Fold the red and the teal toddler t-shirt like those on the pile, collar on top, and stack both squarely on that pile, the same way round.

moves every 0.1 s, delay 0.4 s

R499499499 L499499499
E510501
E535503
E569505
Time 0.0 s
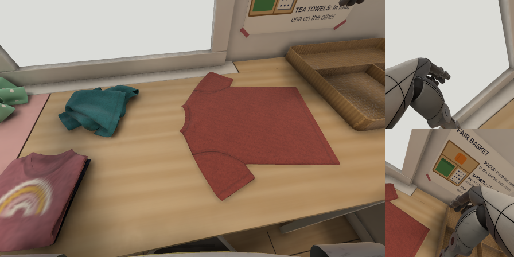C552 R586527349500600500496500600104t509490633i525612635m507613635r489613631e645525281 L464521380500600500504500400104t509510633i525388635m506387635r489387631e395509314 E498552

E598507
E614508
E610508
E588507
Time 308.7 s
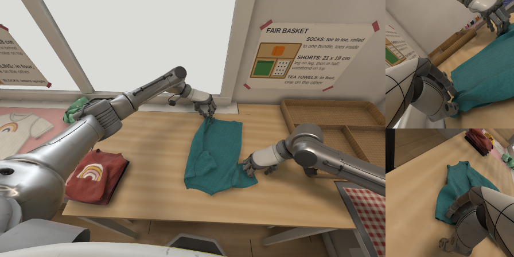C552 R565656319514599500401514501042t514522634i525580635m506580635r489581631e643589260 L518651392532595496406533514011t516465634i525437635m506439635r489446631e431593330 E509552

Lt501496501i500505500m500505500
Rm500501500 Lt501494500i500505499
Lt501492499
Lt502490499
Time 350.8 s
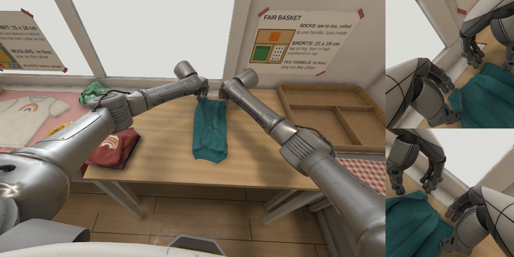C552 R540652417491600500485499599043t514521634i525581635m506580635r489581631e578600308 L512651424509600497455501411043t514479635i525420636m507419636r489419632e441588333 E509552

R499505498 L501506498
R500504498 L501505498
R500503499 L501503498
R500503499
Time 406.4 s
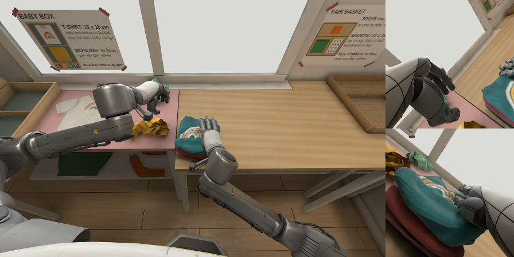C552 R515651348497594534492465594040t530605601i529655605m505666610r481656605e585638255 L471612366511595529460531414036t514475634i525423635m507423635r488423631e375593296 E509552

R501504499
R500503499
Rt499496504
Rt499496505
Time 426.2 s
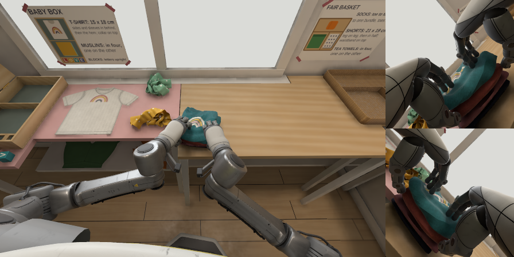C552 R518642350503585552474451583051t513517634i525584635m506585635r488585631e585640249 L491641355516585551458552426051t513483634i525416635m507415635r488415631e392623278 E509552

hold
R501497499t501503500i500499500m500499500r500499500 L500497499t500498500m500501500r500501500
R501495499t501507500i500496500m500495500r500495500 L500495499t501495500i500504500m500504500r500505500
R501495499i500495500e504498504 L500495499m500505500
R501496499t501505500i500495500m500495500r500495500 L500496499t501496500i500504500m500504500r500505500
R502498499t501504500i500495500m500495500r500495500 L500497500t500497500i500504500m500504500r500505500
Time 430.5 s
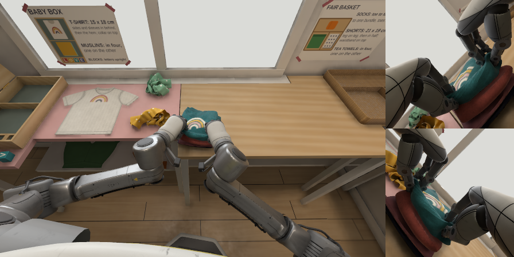C552 R519638354503585552475451583001t517541635i526558636m504558637r489552632e586639252 L491638359516585551458552426002t516462635i525444636m505443637r488449632e391621281 E509552

R502480509498500501500t507545474 L502480509498500500500t507452473
R503480511497500501500t506545474 L502481510497500500500t507452473
R502481512497500501500t506545474 L503481511497500501500t507452473
R502482512497500500500t506545474 L503481513497500501500t507452473e503484524
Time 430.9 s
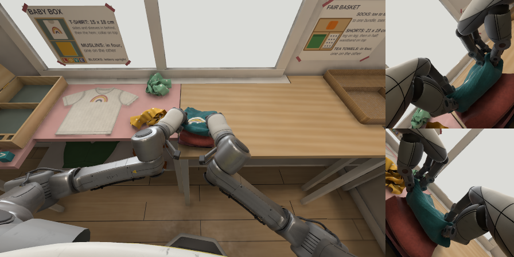C552 R519631356503586551474451584001t517541635i526558637m504558637r489552632e585637257 L491631361515586549458551425002t516462635i525444636m505443637r488449632e391618286 E509552

R503483513497500500500t506545474 L502482514497500501500t507452473e502483522
R503483514497500500500t506545474 L502483514497500501500t507452473e503484520
R503484514497500501500t506545474 L503484514497500501500t507452473e504485519
R503485515497500501500t506545474 L503485515497500501500t507452473e505485519
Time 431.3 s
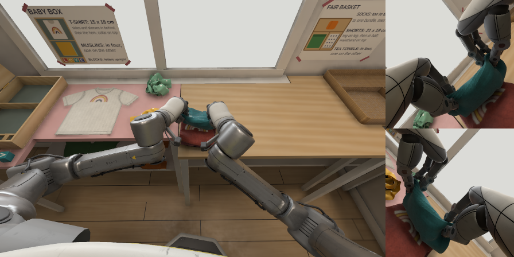C552 R520624361502588547475455586001t517541635i526558636m504558637r489552632e585634267 L492624366515588545457547423002t516462635i525444636m505444637r488449632e392613295 E509552

R503485516497500501500t506545474 L503486516497500500500t507452473e505485519
R504486517497500500500t506545474 L503486517497500500500t507452473
R503488517497500500500t506545474 L503487517497500501500t507452473
R503488518497500501500t506545475 L503488517497500501500t507452473
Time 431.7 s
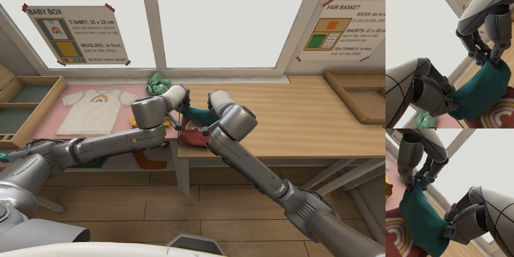C552 R521617368501590543475459588001t517541635i526558636m504558637r489552632e584629276 L493617373514590541457543421002t516462635i525444636m505444637r488449632e393606303 E509552

R503490518497500501500t506545475 L503490517497500500500t507452473
R504491518497500501500t507545475 L503491518497500500500t507452473
R504492518497500501500t507545474 L504492519497500501500t507452473
R504493519498500500500t507545474 L504492519498500501500t507452473
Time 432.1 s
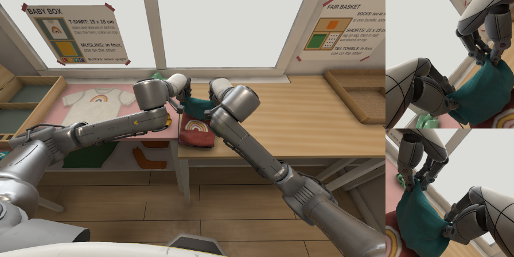C552 R522612376501592538475463590001t517541635i526558636m504558637r489552632e583624284 L494612381513592536456538419002t516462635i525444636m505444637r488449632e395599311 E509552

R503495518498501500500t507545474 L503494518498500500500t507452473
R503495516498501501500t507545474 L503495516498499500500t507452473
R502496512499500501500t507545474 L502496512499499501500t507452473
R502497508499500500500t507545474 L502497508499500501500t507452473
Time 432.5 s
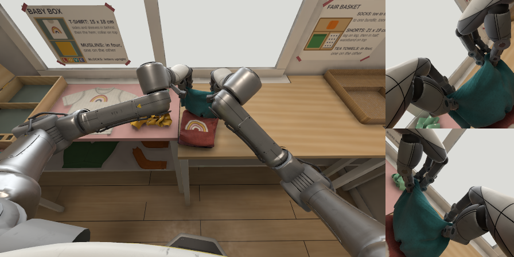C552 R523609384500594533475468591001t517541635i526558636m504557637r489552632e581618292 L495609389513594532456534417002t516462635i525444636m505444637r488449632e398594317 E509552

Rt507545474 Lt507452473
Rt507545474 Lt507452473
R501499498t507545474 Lt507452473
Rt507545474 L500499499t507452473
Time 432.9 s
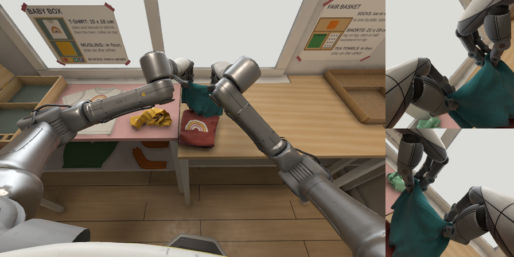C552 R524607391499595530476470592000t517541635i526558636m504557637r489552632e580614296 L495607396512595529456531416002t516462635i525444636m505444637r488449632e401591321 E509552

Rt507545474 Lt507452473
Rt507545474 Lt507452473
Rt507545474 Lt507452473
Rt507545474 Lt507452473
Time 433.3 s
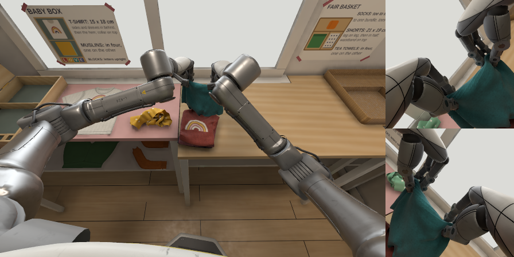C552 R524607391500595530476471593000t517541635i526558636m504557637r489552632e580613297 L496607396512595529456531416002t516462635i525444636m505444637r488449632e402590321 E509552

Rt507545474 Lt507452473
Rt507545474 Lt507452473
Rt507545474 Lt507452473
Rt507545474 Lt507452473
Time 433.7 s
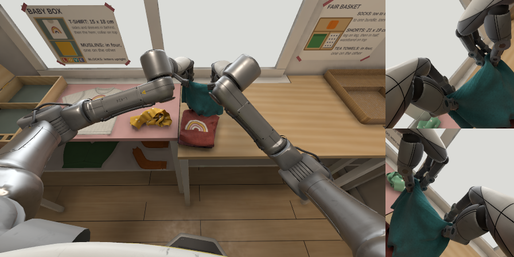C552 R524607391500595530476471593000t517541635i526558636m504557637r489552632e580613297 L496607397512595529456531416002t516462635i525444636m505444637r488449632e402590321 E509552

Rt507545474 Lt507452473
Rt507545474 Lt507452473
Rt507545474 Lt507452473
Rt507545474 Lt507452473
Rt507545474 Lt507452473
Rt507545474 Lt507452473
Rt507545474 Lt507452473
Rt507545474 Lt507452473
Rt507545474 Lt507452473
Rt507545474 Lt507452473
Rt507545474 Lt507452473
Rt507545474 Lt507452473
R501499499t507545474 Lt507452473
R501499501t507545474 L501499501t507452473
R502499504t507545474 L501499504t507452473e502496503
R502499509t507545474 L502499508t507452473e504495505
R503499512t507545474 L503498512t507452473e507496506
R503499514t507545474 L503498515t507452473e509497506
R503498515t507545474 L503498515t507452473e509496506
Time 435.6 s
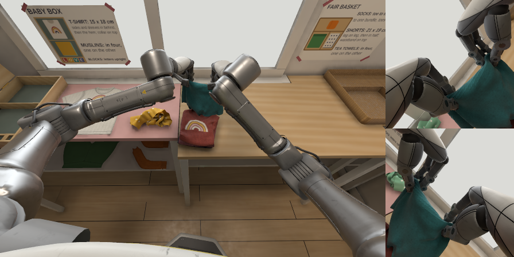C552 R524607392500595530476471593000t517541635i526558636m504557637r489552632e580613298 L496607397512595529456531416002t516462635i525444636m505444637r488449632e402590322 E509552

R503497516501500500500t507545474 L503498516501500500500t507452473e509496506
R503496517502500500500t507545474 L503496517502500500500t507452473
R503494516503500500500t507545474 L503493516503500499500t507452473
R503492513503500500500t507545474 L502491513503500499500t507452473
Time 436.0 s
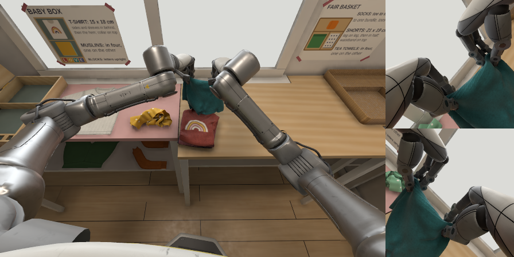C552 R525607398500595530476471593000t517541635i526558636m504557637r489552632e579611300 L496607403512595528456531416002t516462635i525444636m505444637r488449632e404588323 E509552

R502488508504500500500t507545474 L502489508504500499500t507452473
R501486503505500499500t507545474 L502486503505500499500t507452473
R501485500506500499500t506545474 L501484500506500499500t507452473
R501484499506500499500t506545475 L501483500506500499500t507452473
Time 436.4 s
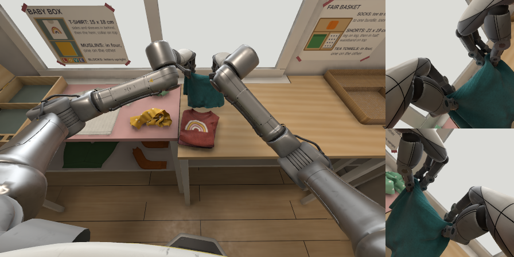C552 R526606406500595532476469592000t517541635i526558636m504557637r489552632e578607303 L497606411513594531456533417002t516462635i525444636m505444637r488449632e407587326 E509552

R501486499505500499500t506545475 L501486499504500499500t507452473
R501488499t506545475e504495503 L501489499503500500500t507452473
R501493499502500500500t506545475 L500493499502499500500t507452473
Rt506545475 Lt507452473
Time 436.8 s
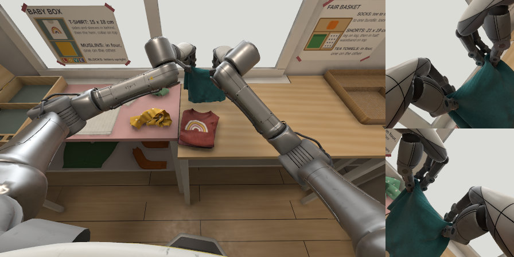C552 R526600408501592539476462589000t517541635i526558636m504557637r489552632e579606304 L498600413514592538456540419002t516462635i525444636m505444637r488449632e408586326 E509552

Rt506545475 Lt507452473
Rt506545475 Lt507452473
Rt506545475 Lt507452473
Rt506545474 Lt507452473
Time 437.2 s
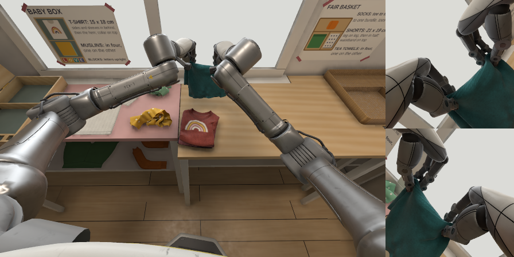C552 R526596409502590543475458588000t517541635i526558636m504557637r489552632e580605305 L498596414514590541457543421002t516462635i525444636m505444637r488449632e408586326 E509552

Rt506545475 Lt507452473
Rt506545475 Lt507452473
Rt506545475 Lt507452473
Rt506545475 Lt507452473
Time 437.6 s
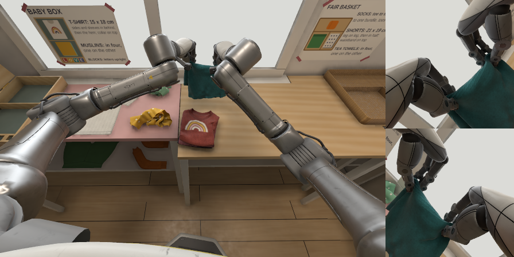C552 R526596409501590543475458588000t517541635i526558636m504557637r489552632e580605305 L498596414514590541457543421002t516462635i525444636m505444637r488449632e408586326 E509552

Rt506545475 Lt507452473
Rt506545475 Lt507452473 B500497500
Rt506545475 Lt507452473 B501490500
Rt506545475 Lt507452473 B503480501
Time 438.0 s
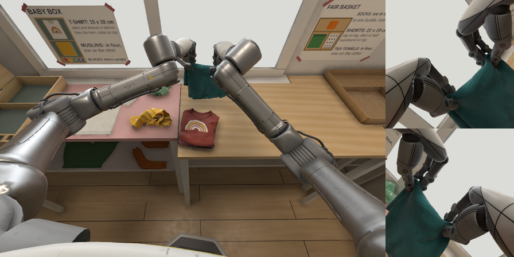C552 R526596409501590543475458588000t517541635i526558636m504557637r489552632e580605305 L498596414514590541457543421002t516462635i525444636m505444637r488449632e408586326 E509552

Rt506545475 Lt507452473 B504470501
R505499499t506545475 Lt507452473 B505460501
Rt506545475 Lt507452473 B507452501
Rt506545475 Lt507452473 B508445501
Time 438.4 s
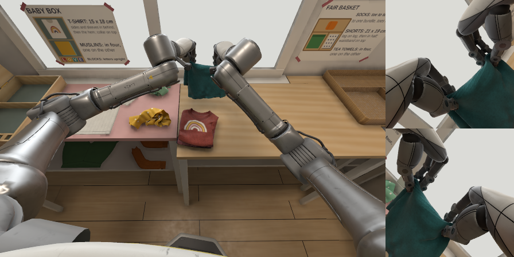C552 R527596409502590543475458588000t517541635i526558636m504557637r489552632e580605305 L498596414515590541457543421002t516462635i525444636m505444637r488449632e408586326 E509552

Rt506545475 Lt507452473 B508440501
Rt506545475 Lt507452473 B509436502
Rt506545475 Lt507452473 B509434502
Rt506545475 Lt507452473 B509433501
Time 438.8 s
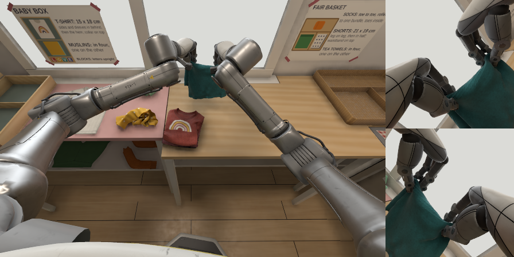C552 R527596409502590543475458588000t517541635i526558636m504557637r489552632e578605305 L499596414514590542457543421002t516462635i525444636m505444637r488449632e406586327 E509552

Rt506545475 Lt507452473 B509435501
Rt506545475 Lt507452473 B509437502
Rt506545475 Lt507452473 B508441501
Rt506545475 Lt507452473 B507447501
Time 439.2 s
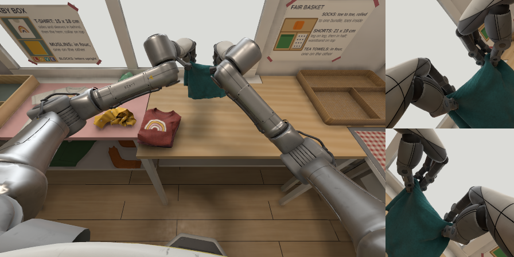C552 R526596409502590543475458588000t517541635i526558636m504557637r489552632e576605305 L498596414514590541457543421002t516462635i525444636m505444637r488449632e404586326 E509552

Rt506545475 Lt507452473 B507453501
Rt506545475 Lt507452473 B506462501
Rt506545475 Lt507452473 B504471501
Rt506545475 Lt507452473 B502481500
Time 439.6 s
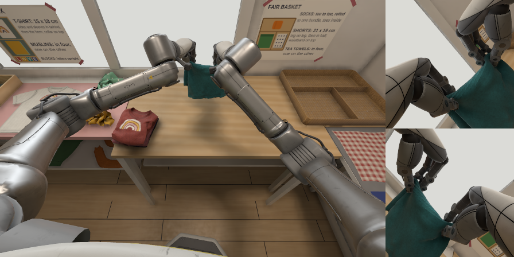C552 R526596409501590543475458588000t517541635i526558636m504557637r489552632e576605305 L498596414514590541457543421002t516462635i525444636m505444637r488449632e404586326 E509552

Rt506545475 Lt507452473 B501491500
Rt506545474 Lt507452473
Rt506545475 Lt507452473
Rt506545475 Lt507452473
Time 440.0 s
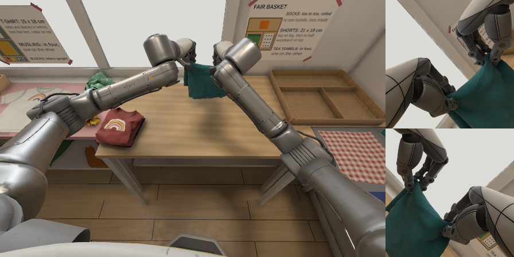C552 R526596409501590543476458588000t517541635i526558636m504557637r489552632e577605305 L497596413514590541457543421002t516462635i525444636m505444637r488449632e405586326 E509552

Rt506545475 Lt507452473
Rt506545475 Lt507452473
Rt506545475 Lt507452473
Rt506545475 Lt507452473
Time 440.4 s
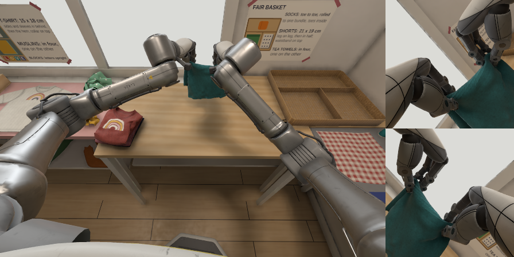C552 R526596409502590543475458588000t517541635i526558636m504557637r489552632e580605305 L498596414514590541457543421002t516462635i525444636m505444637r488449632e408586326 E509552

Rt506545475 Lt507452473
Rt506545475 Lt507452473
Rt506545475 Lt507452473
Rt506545475 Lt507452473
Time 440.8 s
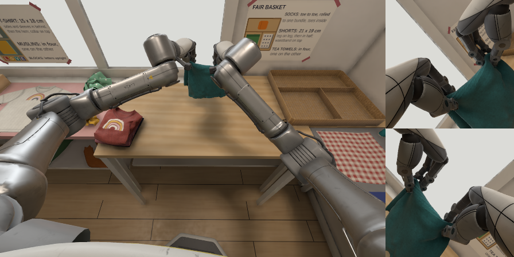C552 R526596409501590543475458588000t517541635i526558636m504557637r489552632e580605305 L498596414514590541457543421002t516462635i525444636m505444637r488449632e408586326 E509552

Rt506545475 Lt507452473
Rt506545475 Lt507452473
Rt506545475 Lt507452473
Rt506545475 Lt507452473
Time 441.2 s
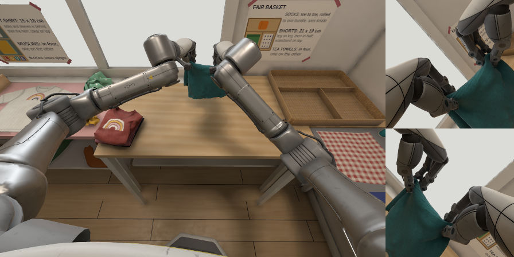C552 R526596409501590543475458588000t517541635i526558636m504557637r489552632e580605305 L498596414514590541457543421002t516462635i525444636m505444637r488449632e408586326 E509552

Rt506545475 Lt507452473
R501499495t506545475 L501499495t507452473
R502499490498500500500t506545475 L501499489498500500500t507452473
R502499482496500501500t506545475 L502499482496500501500t507452473
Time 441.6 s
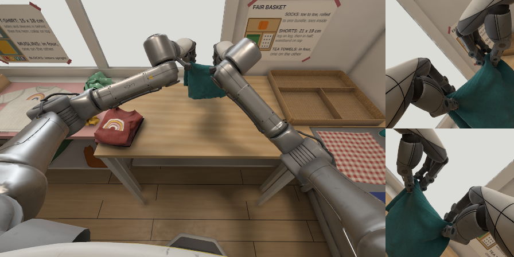C552 R526596409501590543475458588000t517541635i526558636m504557637r489552632e580605305 L498596414514590541457543421002t516462635i525444636m505444637r488449632e408586326 E509552

R502499474495499501500t506545475 L502499474495499501500t507452473
R503500470494499501500t506545475 L502500469494499501500t507452473
R503500468493499501500t506545475 L503500467493500502500t507452473
R503502467492499501500t506545474 L502502466493500502500t507452473
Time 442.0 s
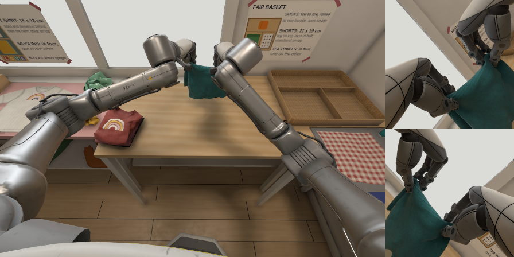C552 R527596406501591542476460588000t517541635i526558636m504557637r489552632e580605304 L498596411514591540457542420002t516462635i525444636m505444637r488449632e407586326 E509552

R502502468492499501500t506545474 L501503467492499502500t507452473
R501503469492500501500t506545474 L501503468492499502500t507452473e497497500
R500504470492500501500t506545474 L500503469492499502500t507452474e496497500
R499504471492499501500t506545474 L499504470492499501500t507452474e496499499
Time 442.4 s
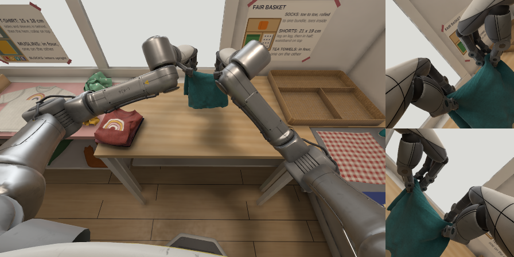C552 R527597393499594534475467591000t517541635i526558636m504557637r489552632e583608301 L499597397512594532457534416002t516462635i525444636m505444637r488449632e405587325 E509552

R498504471492499501500t506545474 L498504472492500501500t507452473
R498505471492499500500t506545474 L497505472492500502500t507452473
R497507470492500500500t506545474 L496507470493500502500t507452474
R496509470493500501500t506545474 L496509469493500502500t507452473
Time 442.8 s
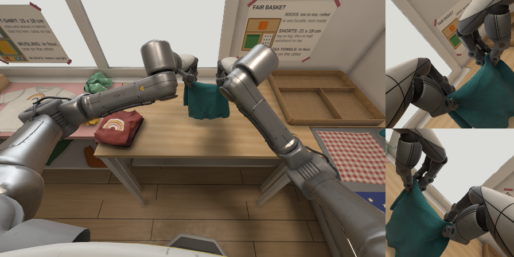C552 R527599379497597523475477594000t517541635i526558636m504557637r489552632e584612298 L499599384511597522458524412002t516462635i525444636m505444637r488449632e404586324 E509552

R495511470493500501500t506545474 L496511470493500501500t507452473
R496513473492500501500t506545474 L497512473493500501500t507452473
R497514478492500501500t506545474 L497514478493500502500t507452473
R498515485494500501500t506545474 L498515486494500502500t507452474
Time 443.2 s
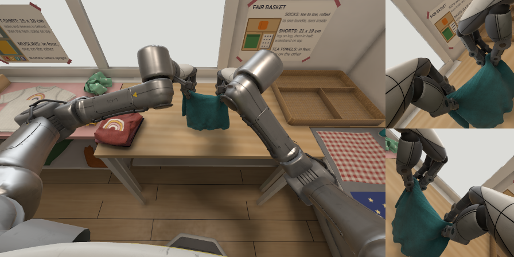C552 R526602367496599513474486596000t517541635i526557636m504557637r489552632e583615295 L497602371509599512458514410002t516462635i525444636m505444637r488449632e402587323 E509552

R500516493495500500500t506545474 L500516493495500501500t507452474
R501518499496500500500t506545474 L501518498496500501500t507452474
R501520502497500500500t506545474 L501520502497500501500t507452473
R501519504498500501500t506545474 L501519505498500500500t507452473
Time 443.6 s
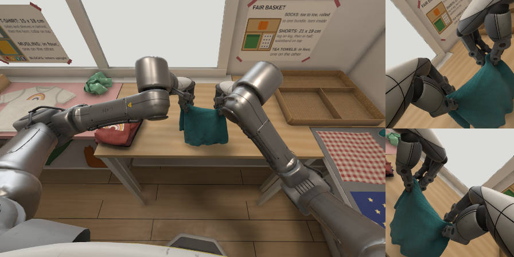C552 R525608356494600503475496597000t517541635i526557636m504557637r489552632e581620290 L496608360507600502458505409002t516462635i525444636m505444637r488449632e400591320 E509552

R502516506498500501500t506545474 L501516506498500500500t507452474
R502511509498500500500t506545474 L502511508498500500500t507452474
R503507513498500500500t506545474 L503507513497500500500t507452474
R504505517498500501500t506545474 L504505518497500501500t507452474
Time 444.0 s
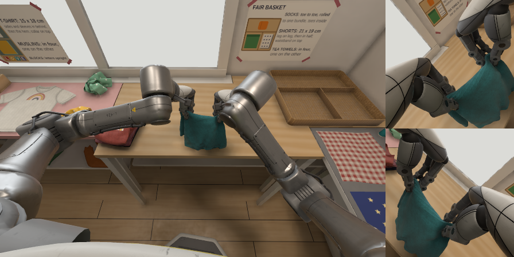C552 R524617356494600498475501597000t517541635i526557636m504557637r489552632e581623286 L496617360506600496458499409002t516462635i525444636m505444637r488449632e400594318 E509552

R505505521497500501500t506545474 L504504522498500501500t507452474
R504504523497500500500t506545474 L504504523498500500500t507452474
R504504523498500500500t506545474 L504504523498500500500t507452474
R504505522498500501500t506545474 L503505522498500500500t507452474e510493509
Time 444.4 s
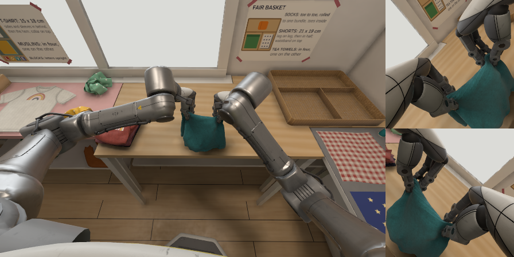C552 R525622361493600494474504597000t517541635i526557636m504557637r489552632e582623286 L497622365506600492458495410002t516462635i525444636m505444637r488449632e401595318 E509552

R504507521498500501500t506545474 L504506521498500500500t507452474
R504508521498500500500t506545474 L503508521498499501500t507452474
R504509521498500500500t506545474 L503509521498499501500t507452474
R504510521499500501500t506545474 L504511520498500500500t507452474
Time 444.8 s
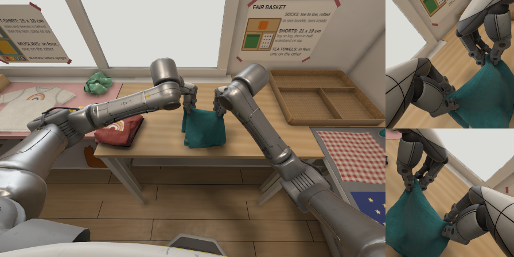C552 R527624371493599489474509596000t517541635i526557636m504557637r489552632e581619291 L498624375505599488457491410002t516462635i525445636m505444637r488449632e405593321 E509552

R504511520499500501500t506545474 L504512520498500500500t507452474
R503512518498500500500t507545474 L503512518498500500500t507452474
R503513517498500500500t507545474 L503512517499500500500t507452474
R503514515498500501500t507545474 L502514515498500500500t507452474
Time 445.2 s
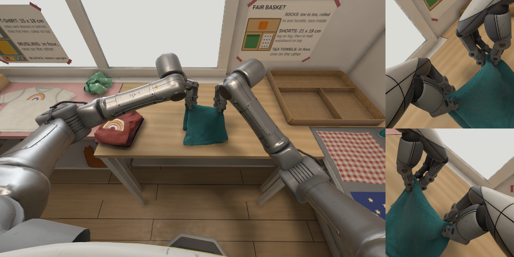C552 R528629381492599485474513596000t517541635i526557636m504557637r489552632e580615296 L499629385504599484458487410002t516462635i525445636m505444637r488449632e410591325 E509552

R503515514498501501500t506545474e500489510 L503515514498500501500t507452474
R503517513498500500500t506545474e505486511 L503516514498500501500t507452474
R503517513499500500500t507545474e502487511 L503517513498500500500t507452474
R502516511498500501500t507545474e496490509 L501516511498499500500t507452474i493527486
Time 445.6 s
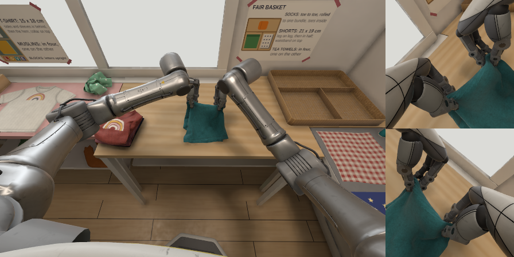C552 R529635389491598481474516595000t517541635i526557636m504557636r489552632e578611300 L501635393504598480458484411002t516462635i525445636m505444637r488449632e416591327 E509552

R502515509498500501500t507545474 L502515509498499501500t507452474
R502515508499500500500t507545474 L501514508499500501500t507452474
R501514507499500500500t507545474 L502514507499500500500t507452474
R501512506499500500500t507545474 L501513505499500500500t507452474
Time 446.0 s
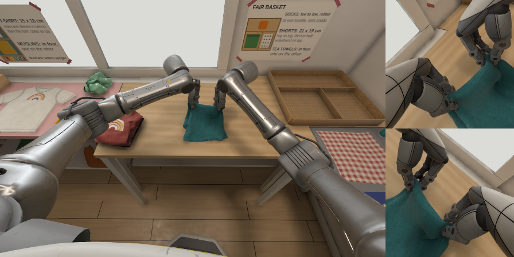C552 R530642395491597477474520594000t517541635i526557636m504557636r489552632e578606304 L501642400504597476458479412002t516462635i525445636m505444637r488449632e422591329 E509552

R502511504499501500500t507545474 L501511504499500500500t507452474
R501509502t507545474 L500509503t507452474
R500506501499500500500t507545474 L500506501499500501500t507452474
R500503500t507545474 L500503500t507452474
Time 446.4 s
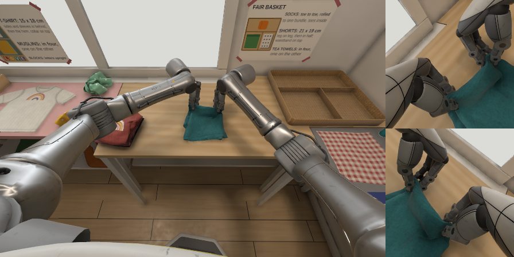C552 R531649399490596474473523594000t517541635i526557636m504556636r489552632e575604306 L502649403503596473458476412002t516462635i525445636m505444637r488449632e428592330 E509552

Rt507545474 Lt507452474
Rt507545474 Lt507452474
Rt507545474 Lt507452474
Rt507545474 Lt507452474
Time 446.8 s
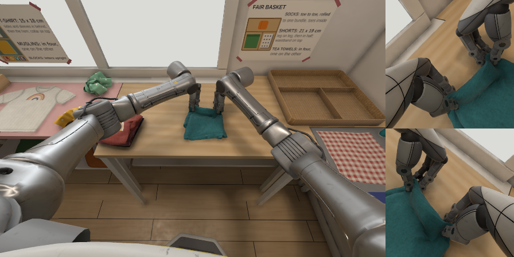C552 R531653401490596472474525593000t517541635i526557636m504556636r489552632e573602308 L502653405503596471458475413002t516462635i525445636m505444637r488449632e431593330 E509552

Rt507545474 Lt507452474
Rt507545474 Lt507452474
Rt507545474 Lt507452474
Rt507545474 Lt507452474
Rt507545474 Lt507452474
Rt507545474 Lt507452474
Rt507545474 Lt507452474
Rt507545474 Lt507452474
Rt507545474 Lt507452474
Rt507545474 Lt507452474
Rt507545474 Lt507452474
Rt507545474 Lt507452474
Rt507545474 Lt507452474
Rt507545474 L501499498t507452474
R500499497t507545474 L501499497t507452474 B501500500
R500499496t507545474 L500499495t507452474 B503500500
R501499494t507545474 L500499494t507452474 B505500501
R501499492t507545474 L500500493t507452474 B506500501
R500499491t507545474 L500500491t507452474 B508500501
